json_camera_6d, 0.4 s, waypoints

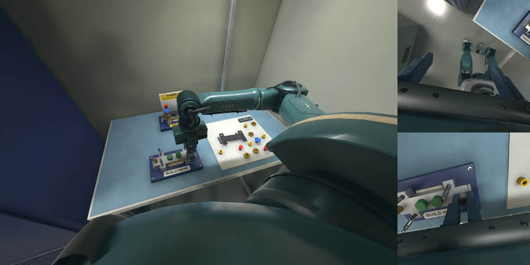R -30 66 520, 0 70 71, 96 -21 20, 13. L -332 85 115, 0 70 71, 82 -40 40, 110. Base. Head -34 46. Camera 478, 0 -70 -71
{"right": {"position": [-0.030, 0.066, 0.520], "rotation": [-0.292, -0.684, 0.668, 0.957, -0.208, 0.205], "gripper": 0.013}, "left": {"position": [-0.332, 0.085, 0.115], "rotation": [-0.566, -0.589, 0.577, 0.824, -0.405, 0.396], "gripper": 0.110}, "base": [0.000, 0.000, 0.000], "head": [-0.601, 0.795]}

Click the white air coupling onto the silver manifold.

{"right": {"position": [-0.030, 0.071, 0.523], "rotation": [-0.291, -0.687, 0.666, 0.957, -0.207, 0.204], "gripper": 0.000}, "left": {"position": [-0.332, 0.084, 0.115], "rotation": [-0.566, -0.589, 0.577, 0.824, -0.405, 0.396], "gripper": 0.110}, "base": [0.000, 0.000, 0.000], "head": [-0.599, 0.794]}
